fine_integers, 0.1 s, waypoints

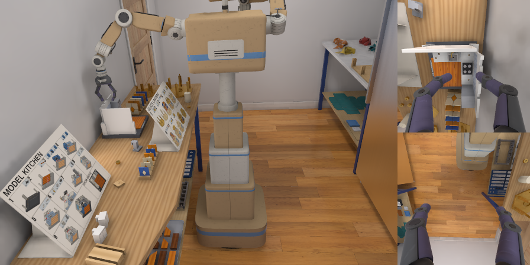R 398 -119 396, -1 0 -100, 0 100 0, 126, tips 0 -74 146, 0 74 147. L -117 712 238, -1 0 -100, -5 100 0, 46, tips 0 32 146, 0 -31 147. Base. Camera -1829 -32 959, 87 11 -49, 9 -99 -7
39850,-11949,39622,-25,-31337,39,12610,0,-7439,14612,0,7365,14673,-11702,71182,23773,720,-31339,55,4647,0,3189,14599,0,-3118,14676,0,0,0

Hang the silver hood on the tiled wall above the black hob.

38555,-11859,40020,-3,-31404,28,12610,0,-7436,14613,0,7360,14675,-12841,71273,23573,725,-31405,68,4617,0,3200,14596,0,-3106,14683,-5323,482,64
